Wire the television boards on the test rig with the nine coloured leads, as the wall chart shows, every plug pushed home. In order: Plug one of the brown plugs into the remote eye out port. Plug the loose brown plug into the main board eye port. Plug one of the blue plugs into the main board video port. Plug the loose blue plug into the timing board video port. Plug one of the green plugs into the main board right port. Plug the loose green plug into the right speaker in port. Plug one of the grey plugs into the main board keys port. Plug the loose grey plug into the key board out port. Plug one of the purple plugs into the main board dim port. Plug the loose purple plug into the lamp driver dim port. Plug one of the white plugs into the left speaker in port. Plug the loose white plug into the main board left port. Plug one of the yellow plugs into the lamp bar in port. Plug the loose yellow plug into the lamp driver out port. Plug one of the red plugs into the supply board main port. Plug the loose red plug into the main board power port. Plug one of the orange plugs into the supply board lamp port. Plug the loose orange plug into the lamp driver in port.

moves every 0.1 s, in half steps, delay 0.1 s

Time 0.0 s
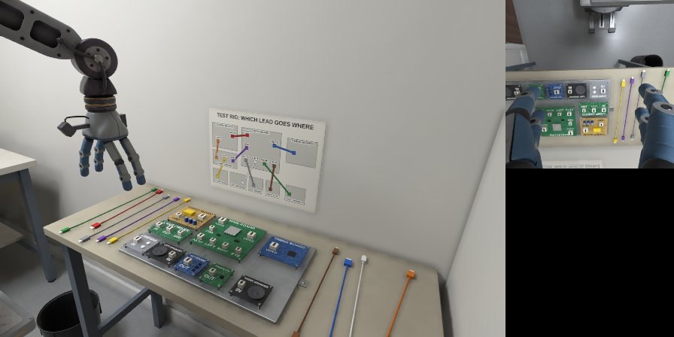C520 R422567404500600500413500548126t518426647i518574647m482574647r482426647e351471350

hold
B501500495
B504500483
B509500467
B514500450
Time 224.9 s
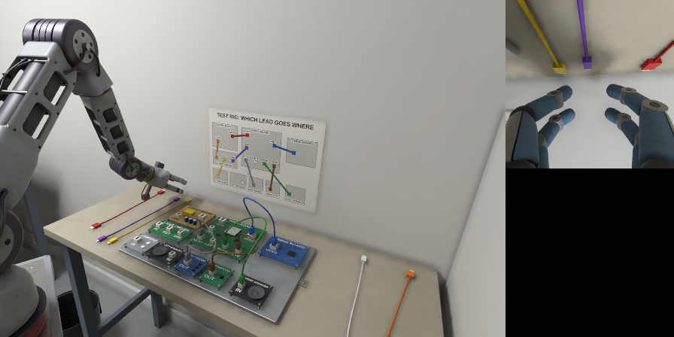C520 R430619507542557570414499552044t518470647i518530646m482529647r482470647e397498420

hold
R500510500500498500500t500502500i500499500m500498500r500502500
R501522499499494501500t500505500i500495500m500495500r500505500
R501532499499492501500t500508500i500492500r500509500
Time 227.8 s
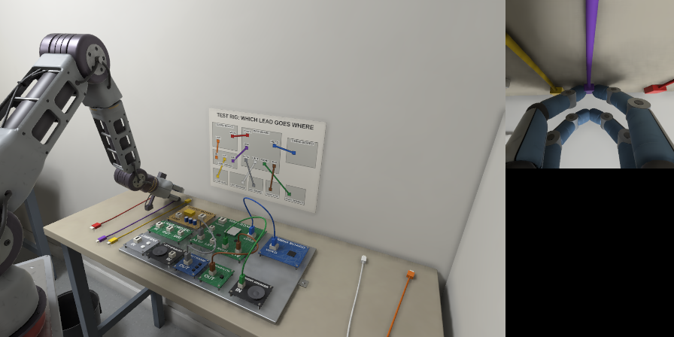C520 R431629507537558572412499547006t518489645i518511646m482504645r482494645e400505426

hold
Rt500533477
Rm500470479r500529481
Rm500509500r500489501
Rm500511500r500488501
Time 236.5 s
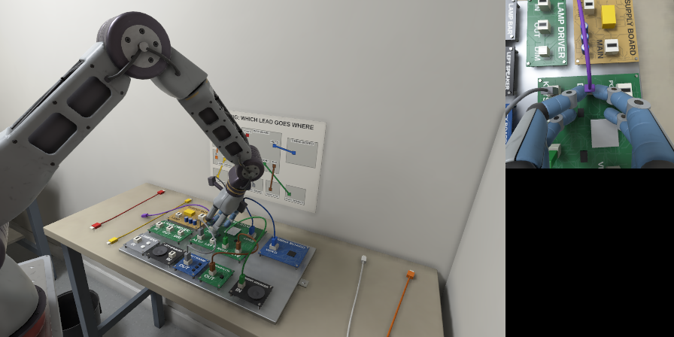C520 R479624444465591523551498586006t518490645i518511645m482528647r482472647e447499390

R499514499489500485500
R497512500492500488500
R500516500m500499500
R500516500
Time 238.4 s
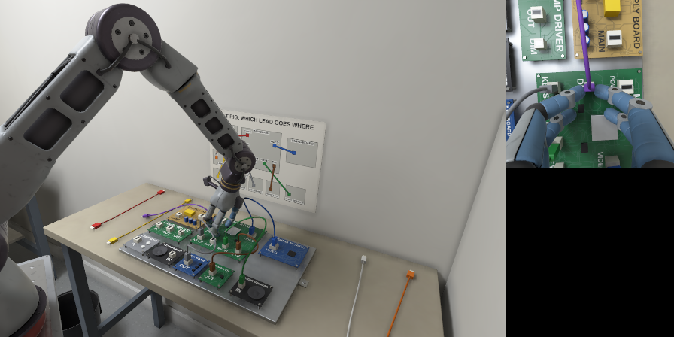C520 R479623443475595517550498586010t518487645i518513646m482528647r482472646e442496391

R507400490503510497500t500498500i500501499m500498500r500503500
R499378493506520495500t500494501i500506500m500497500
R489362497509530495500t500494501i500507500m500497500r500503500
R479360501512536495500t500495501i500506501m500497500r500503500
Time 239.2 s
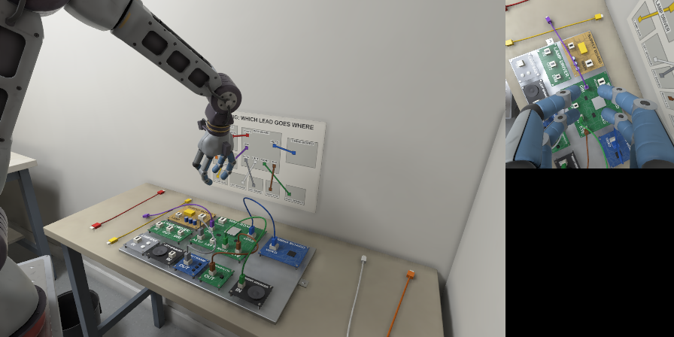C520 R474579443486594532581492558021t518481646i518519646m482524647r482478646e417475370

R421528527485580549500m500497500
R418540529480580552500
R418542532477580551500m500498500
R418542535474578551500
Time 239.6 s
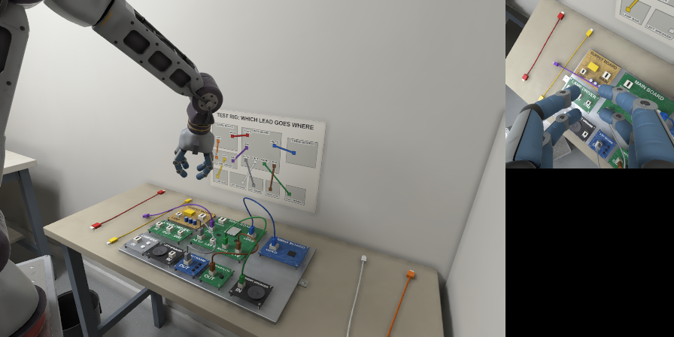C520 R458581448477591535597523506022t518481646i518519647m482520646r482480646e413474371

R419540536471578551500
R421538538468576551500
R422536539465576548500
R423536541461576547500
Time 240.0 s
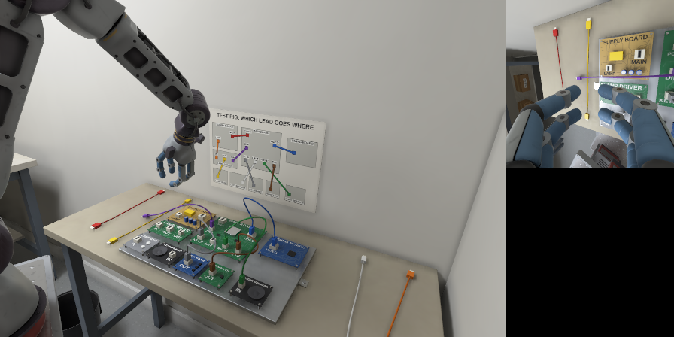C520 R441589455463587533572549451022t518481646i518519647m482519646r482480646e414476378

R426538544458574546500
R429542544456572546500
R433552545453570543500
R439564543450566540500
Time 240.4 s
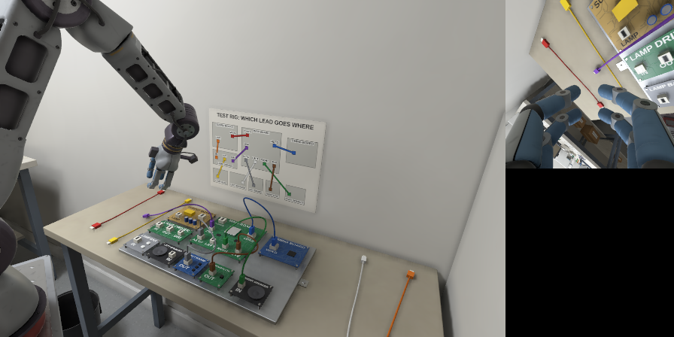C520 R426596463452582530520544412022t518481646i518519647m482519646r482480646e415480387

R448574537452556536500
R459576529459544529500
R472566523468532521500
R484550515478522512500
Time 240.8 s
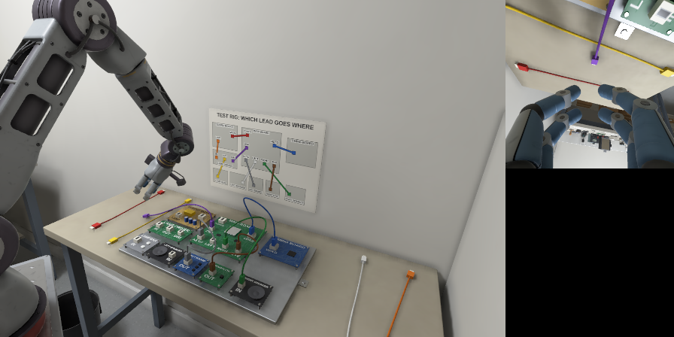C520 R414610471443578524476512404022t518481646i518519647m482519646r482480646e418489402

R491528508487512507500
R494512503
hold
R500500500
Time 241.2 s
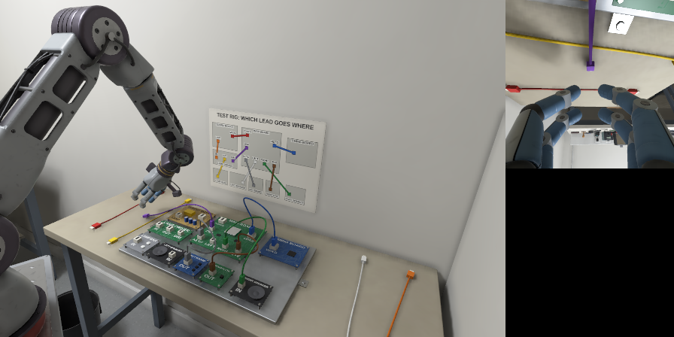C520 R412617473440577522465500406022t518481646i518519647m482519646r482480646e420495408

hold
R501502499
R499512499499502496500
R496522498498502491500
R494532500496502490500
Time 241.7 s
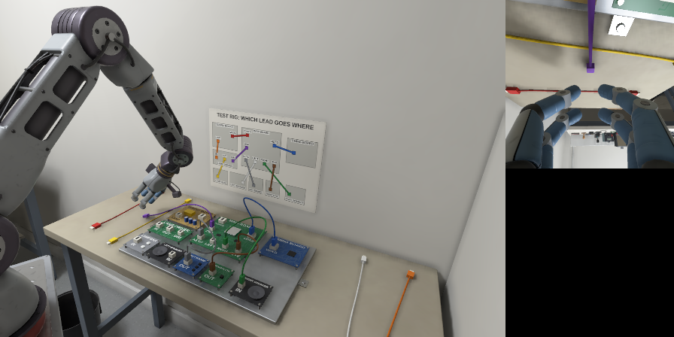C520 R411619473442578522465500406022t518481646i518519647m482519646r482480646e420495408

R494536500496500490500
R494540500498500491500
R497536500499500493500
R500528500499502496500
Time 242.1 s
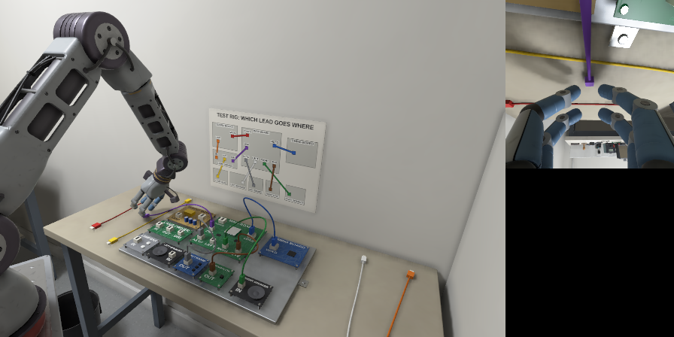C520 R410626473447582520464500407022t518481646i518519647m482519646r482480646e419496411

R500518500
hold
hold
hold
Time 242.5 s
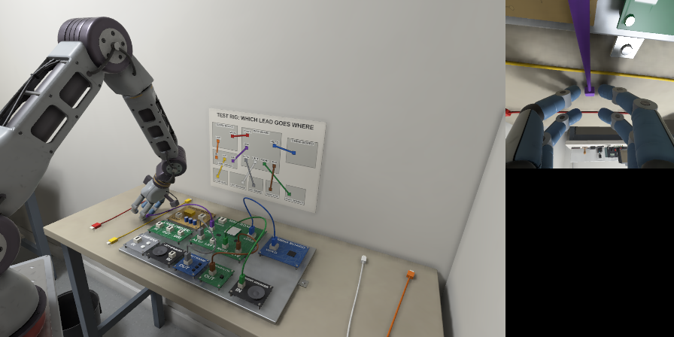C520 R410630473448583520464500407022t518481646i518519647m482519646r482480646e419498413

R500500500
hold
R497502500
R496504501
R494504503
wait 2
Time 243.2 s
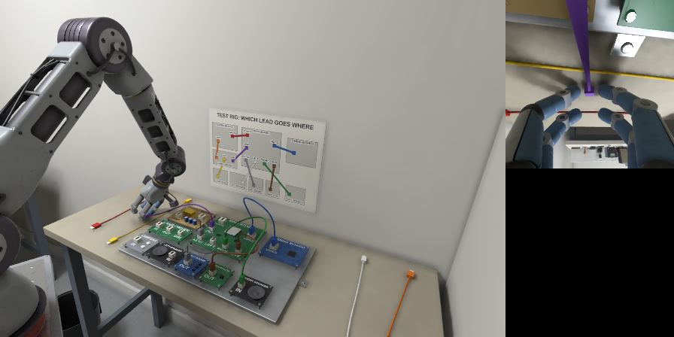C520 R410630473448583520464500407022t518481646i518519647m482519646r482480646e419499413

hold
Rt500501500i500499500m500499500r500501500
Rt500505500i500495500m500495500r500504500
hold
Rt500505500m500495500r500504500
Rt500505500i500495500m500495500r500504500
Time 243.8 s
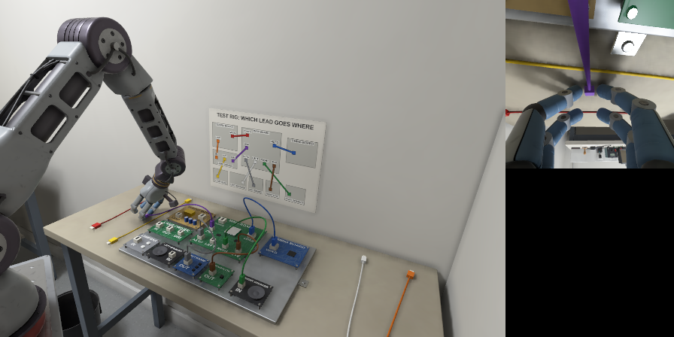C520 R410630473448583520464500407016t518484646i518516646m482516647r482483646e419499413

Rt500505500i500495500m500495500r500504500
Rt500505500m500495500r500504500
Rt500499500i500500499m500495500r500504500
Ri500500499m500495500r500504500
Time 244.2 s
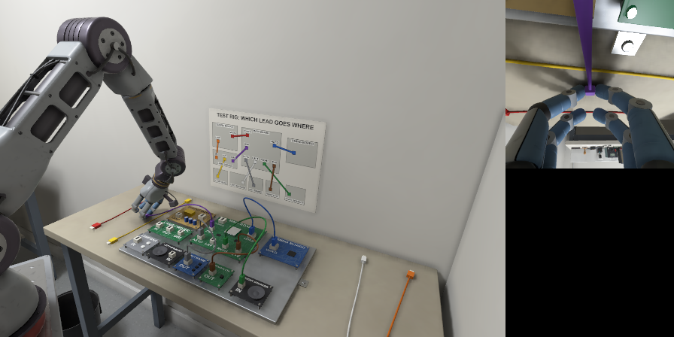C520 R410630473448583520464500407010t518488647i518514647m482511647r482487646e419498413

Rm500495500r500504500
Rm500496500r500504500
Rr500505500
Rt501500500m500499500r500503500
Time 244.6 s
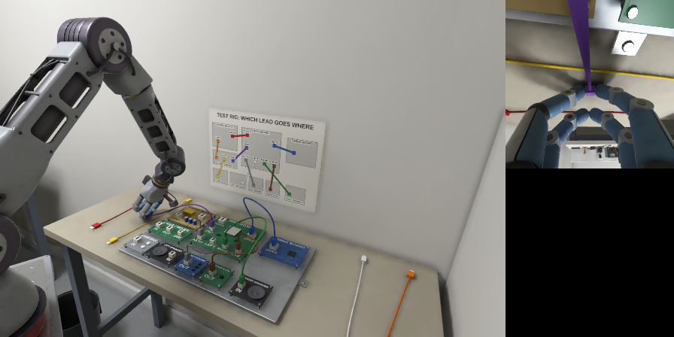C520 R410630473448583520464500407011t518487647i518515646m482506647r482491647e419499413

Rt500514493i500480491m500479488r500520489
Rt500528484i500462476m500462471r500537473
Rt500536475i500453463m500453456r500546458
Rt500530481i500459471m500458466r500540468
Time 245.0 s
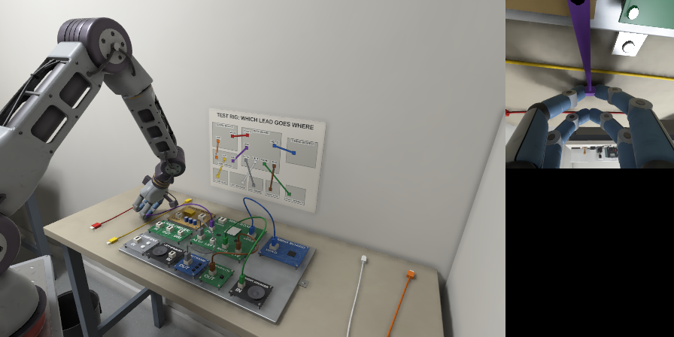C520 R410630473448583520464500407007t518490645i518512645m482504646r482494645e419499413

Rt500524487i500465479m500465475r500533477
Rt500517491i500473486m500473483r500526484
Rt500515493i500476489m500476486r500523487
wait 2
R500502500
R500504500
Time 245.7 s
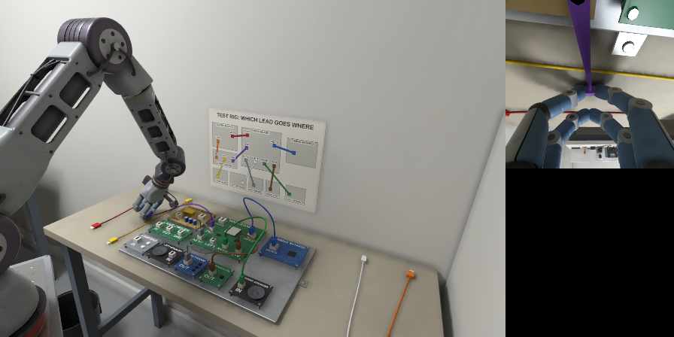C520 R410630473448583520464500407007t518490646i518513646m482504646r482494646e419499413

hold
Rt500520489i500471484m500471481r500528482
Rt500524487i500466480m500466476r500532478
R497504500t500527484i500462475m500462471r500536473
Rt501530481i500458471m500459466r500540468
Rm500494494r500503496
R500504500m500510500r500488501
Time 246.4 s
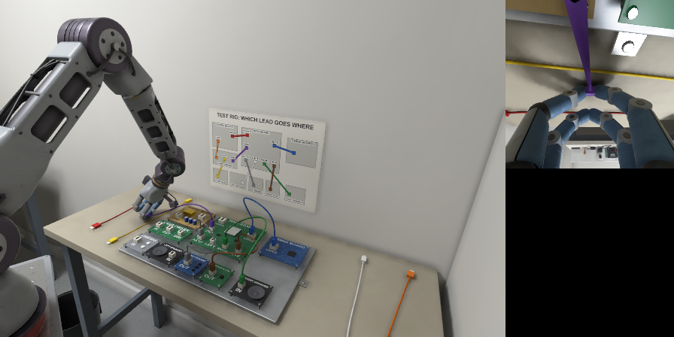C520 R410630473448583520464500407006t518490645i518512645m482504646r482494645e419499413

Rt500529481
Rm500514502r500485502
Ri500458470m500515501r500488501
Rm500512501
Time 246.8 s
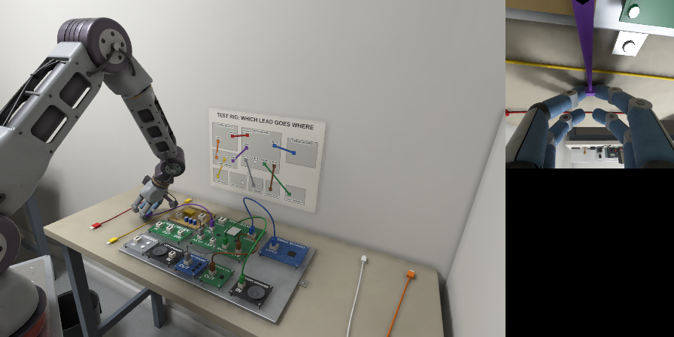C520 R409630473448583521464500407006t518490645i518512645m482513645r482484646e419499413

hold
hold
hold
hold
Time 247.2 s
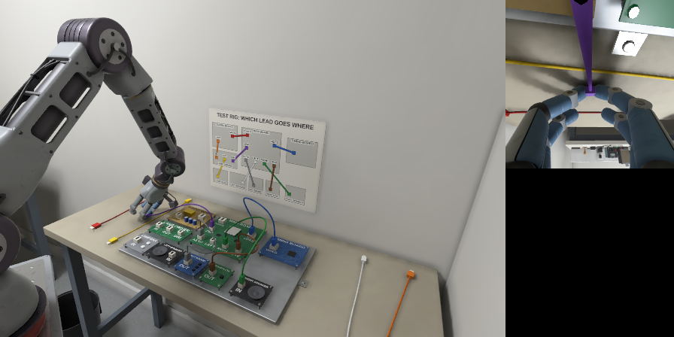C520 R409630473448583520464500407006t518490645i518512645m482524646r482475646e419499413

R502484496503500497500
R505460493507502496500
R508428488514504492500
R512406484519508488500
R514376476528510483500
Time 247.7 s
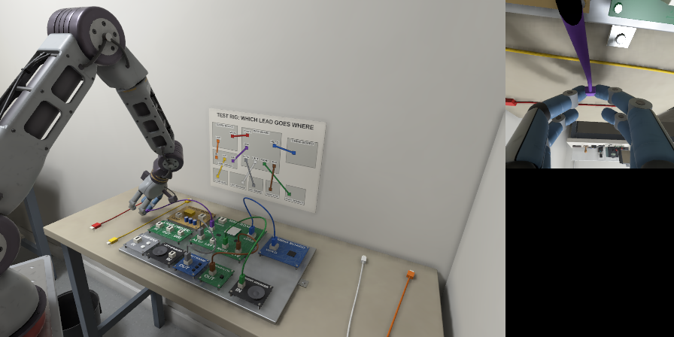C520 R411623472451583525463506407006t518490645i518512645m482524646r482475646e417493407

R522362471533514477500
R537360460539522469500
R553372451543528461500
R569394445537534452500
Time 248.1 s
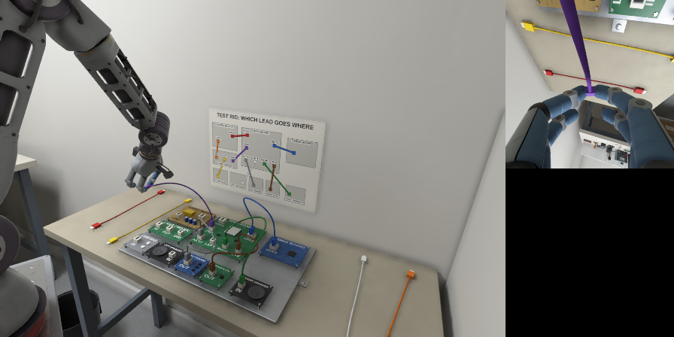C520 R416597467467581548456532416006t518490645i518512645m482524646r482475646e405475381

R583418443528538447500
R593440439509540442500
R600454438494542440500
R580476451482536448500
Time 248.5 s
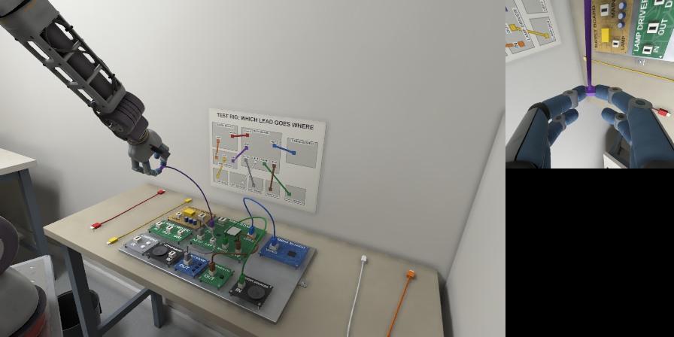C520 R433578456510574567455563437006t518490645i518512645m482524646r482475646e391468354

R550502465478526461500
R529520476474518472500
R524526478473516473500
R518538481464516476500
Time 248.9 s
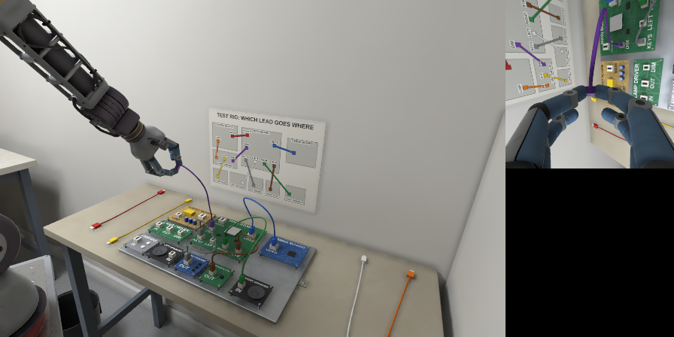C520 R446577447543574552462567436006t518490645i518512645m482524646r482475646e388467350

R509556483450516481500
R505578485435516492500
R505598487425518501500
R505612493425518510500
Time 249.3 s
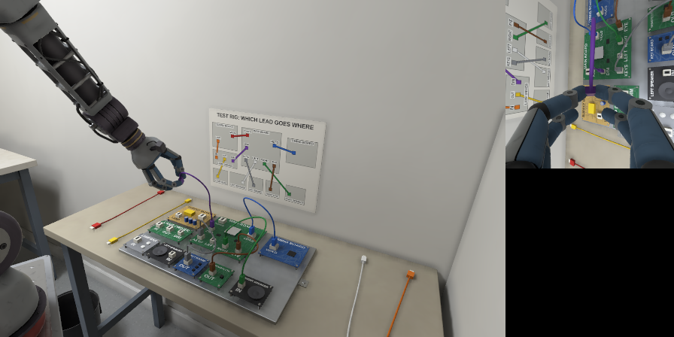C520 R449587442557579522462549421006t518490645i518512645m482524646r482475646e392469366

R504618499437516512500
R503606500454510509500
R503588503470506509500
R501566504481502506500
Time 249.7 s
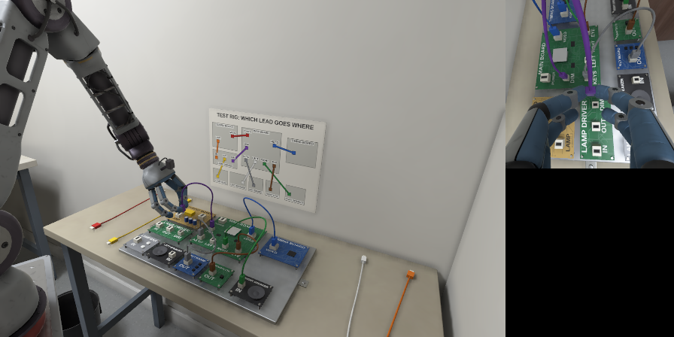C520 R449610440552583479452509413006t518490645i518512645m482524646r482475646e401482398

R501544501490502504500
R500524500496500501500
hold
R501502501
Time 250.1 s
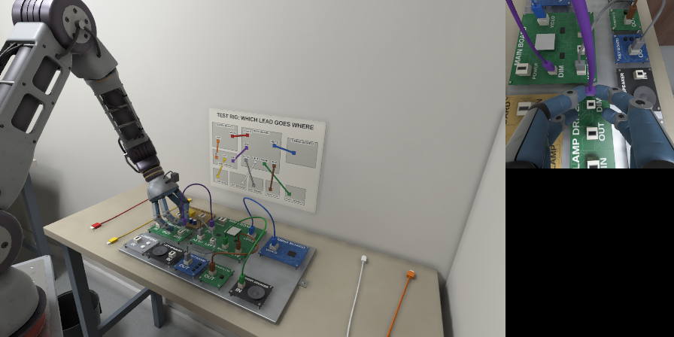C520 R449620440549582470450499413006t518490645i518512645m482524646r482475646e404490408

hold
hold
R494502503
R491504505
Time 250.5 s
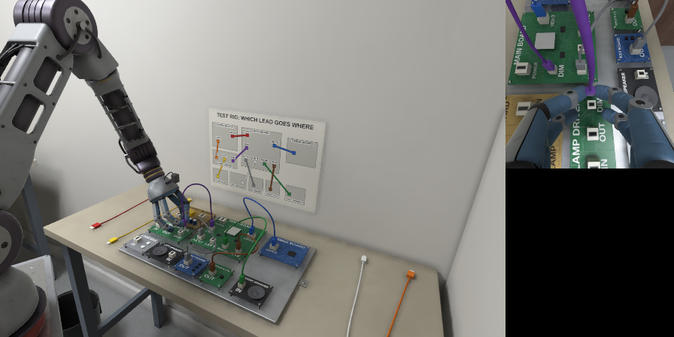C520 R450621440549582471451499413006t518490645i518512645m482524646r482475646e404490408

R487506507500500503500
R488506505501502504500
R488506505
R493504504501500501500
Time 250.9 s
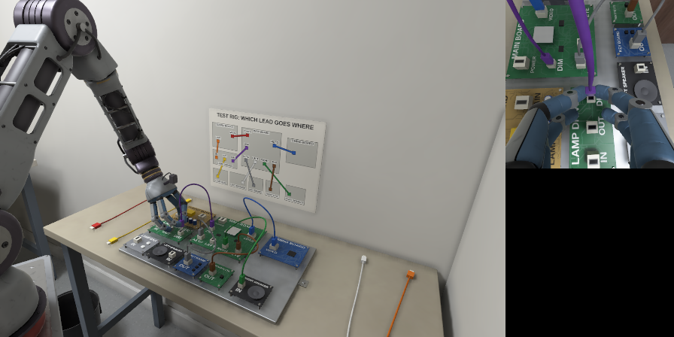C520 R447622441548583471450498413006t518490645i518512645m482524646r482475646e403490409

R494506503
R499508501
R500510500
R501508499501500501500
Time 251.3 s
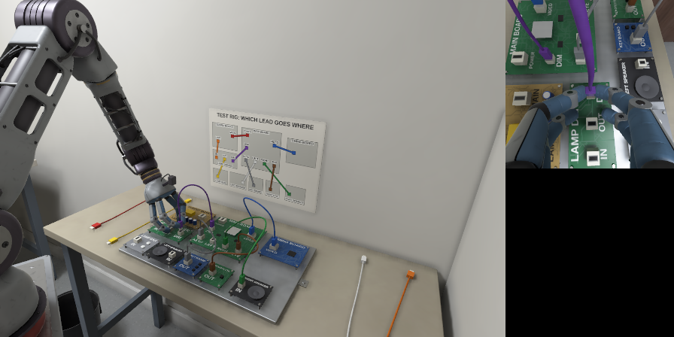C520 R446623442548583471450498413006t518490645i518512645m482524646r482475646e403491410

R500506500504500507500
R500504500508502514500
R500504500512502519500
R500506500515500522500
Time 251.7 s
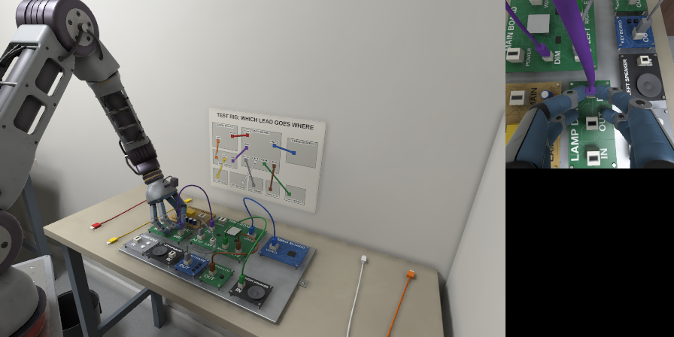C520 R446624442542587474450498413006t518491645i518512645m482524646r482475646e404491409

R500506500513500523500
R500508500513500523500
R500510500513500523500
R500512497512500522500
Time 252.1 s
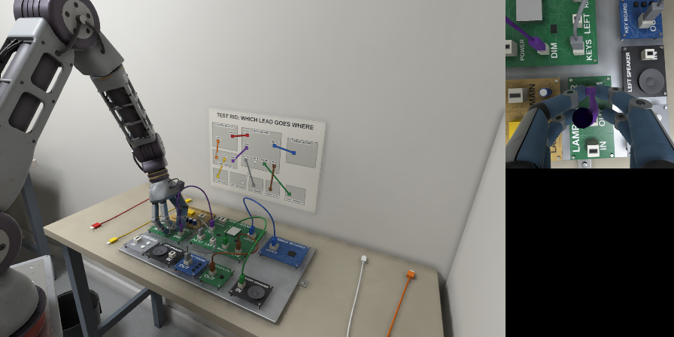C520 R446625442529594482450499413006t519491645i518513645m482524646r482475646e408488404

R500512500508500514500
R497514500
R497518500
R497520500
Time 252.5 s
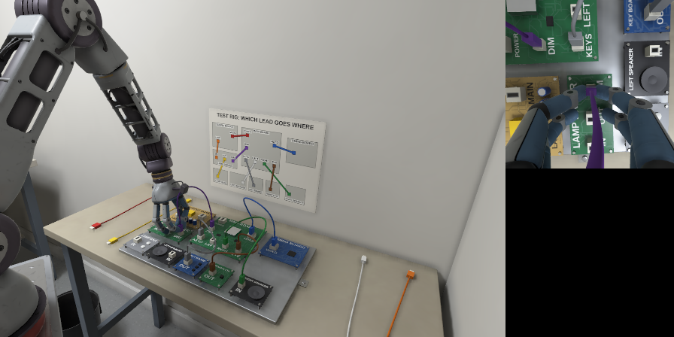C520 R446625442522597486450499413006t519491644i518513645m482524646r482475646e410487401

R499520499
R499518499
R499508499
R499500499
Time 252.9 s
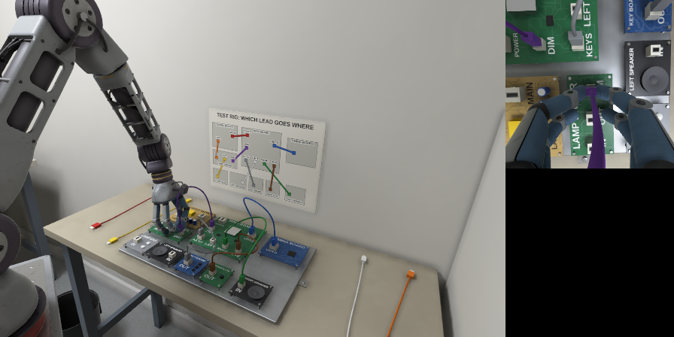C520 R446625442522596486450499413006t519491644i518513645m482524646r482475646e410487402

R499500499
hold
hold
Rt500515492i500476488
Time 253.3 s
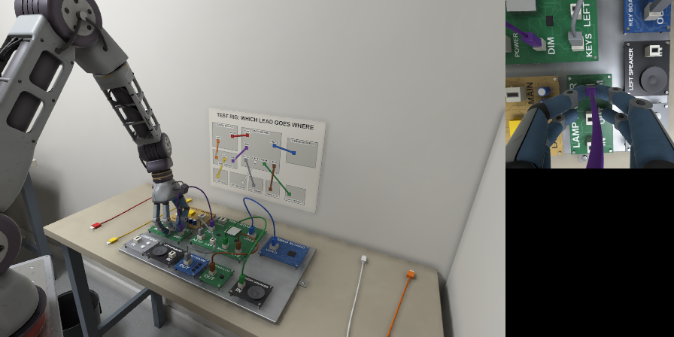C520 R446625442521597486450499413006t519491644i518513645m482524646r482475646e410486401

Rt500501500i500499500
R496492501t500499500i500500501r500499500
R493474504i500501500m500501500
R487450509499498499500
R481426512i500499499m500499500r500501500
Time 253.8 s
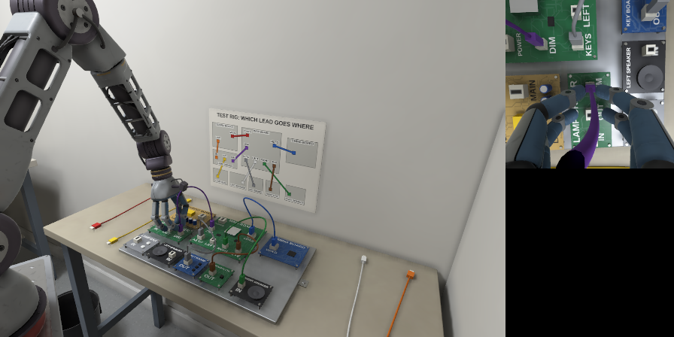C520 R445622443521597486450498413011t519488645i518515646m482525646r482475646e409485400

R477402516499494496500t500498500i500501500
R478380515498486491500t500493501i500504500m500498500r500502500
R488368508497470481500i500505501m500498500r500502500
R510366496494452467500t500494501m500498500r500503500
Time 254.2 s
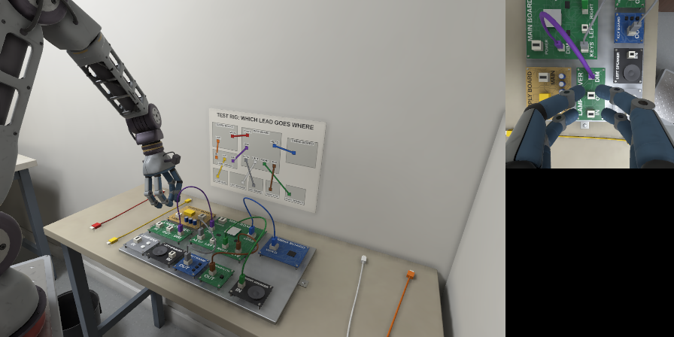C520 R441601446527595487457500410015t519485645i518516646m482523646r482476646e402478389

R535380484489436456500t500497501m500497500r500503500
R556400475481428447500m500497500r500503500
R576430471470428444500r500503500
R590456468460430445500
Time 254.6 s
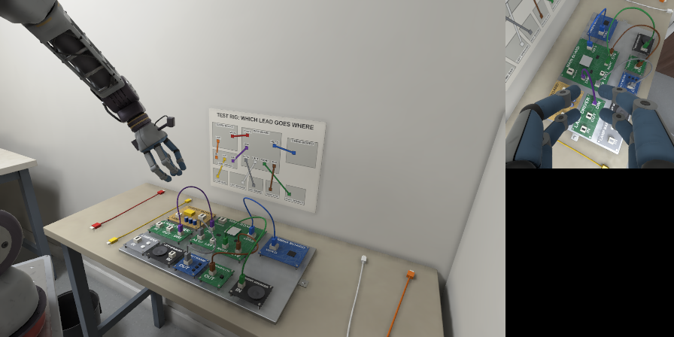C520 R450578442558581498500498400022t519481646i518519646m482520646r482479646e393471371

R606482468450434446500
R615496465444436448500
R622504467441440454500
R625504464441444457500
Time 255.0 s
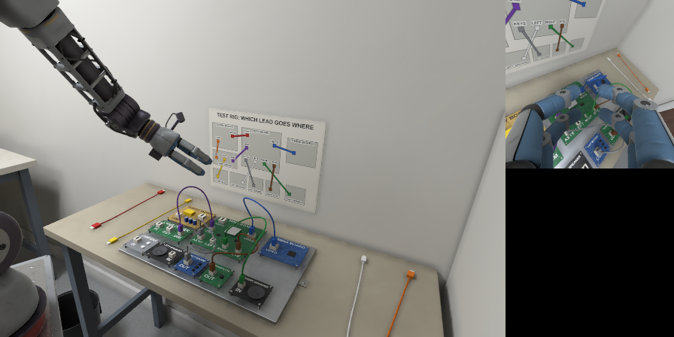C520 R472573436583556507535458416022t519481646i518519646m482520646r482481646e394470369

R626504465442448461500
R626502465445450464500
R626500468446452465500
R627500470448454467500
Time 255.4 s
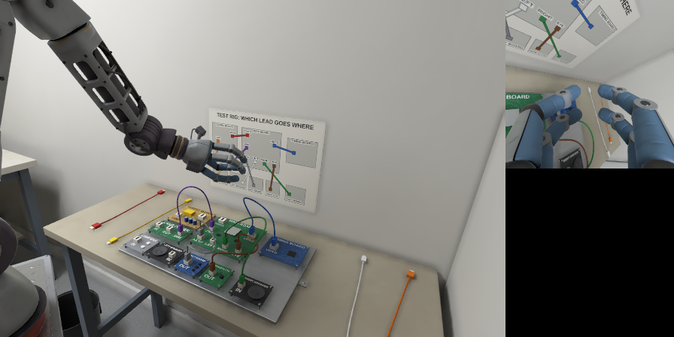C520 R497572430591537521542422455022t519481646i518519646m482520646r482481646e404472372

R629500471448454467500
R630498470448454467500
R629498471448452467500
R630496473448452464500
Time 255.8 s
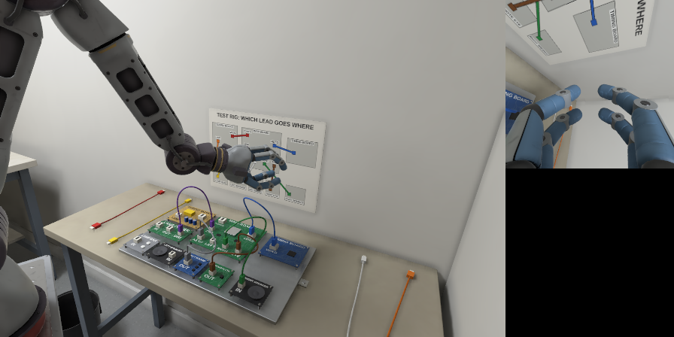C520 R523570426589526538529404499022t519481646i518519646m482520646r482481646e419476371

R630494476446450460500
R628494477444448457500
R625492480441448454500
R623492480438448451500
